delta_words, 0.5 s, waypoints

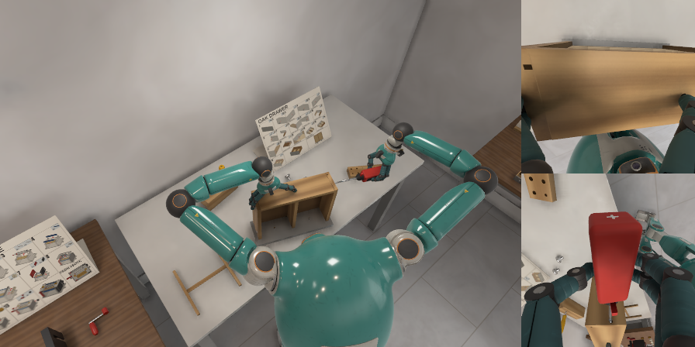R 453 1129 844, -25 97 -7, 32 1 -95, 35, tips 0 -22 142, 12 30 148, -12 29 147. L 34 1140 724, 18 98 6, 94 -19 27, 126, tips 0 92 134, 12 -92 134, -12 -91 135. Base. Camera 1403, -1 80 60, 100 2 0

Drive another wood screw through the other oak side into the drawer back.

R left 4 up 2 near 2 tipaway 0 close 15t500537479i500460482m500460482 L right 0 tipleft 1t500500500i500503502m500501500 B500500500
